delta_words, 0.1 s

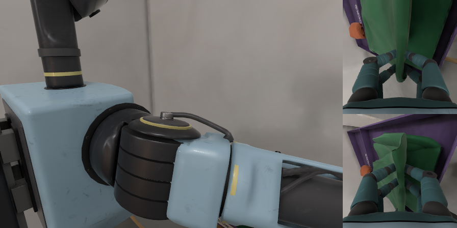R 295 490 509, 47 78 41, -59 63 -52, 3, tips 19 -11 129, 19 8 128, -19 10 129, -19 -8 128. L 183 491 636, 47 78 41, -59 63 -51, 3, tips 18 11 129, 19 -8 128, -19 -9 129, -19 10 129. Base. Camera 574, -1 27 96, 100 3 0

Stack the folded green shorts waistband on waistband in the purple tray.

R left 7 down 5 near 7 tipaway 0 close 3t499516493i500477487m500475485r500523486 L left 7 down 5 near 6 tipnear 1 close 3t500484493i500524486m500524486r500475485 B500500500
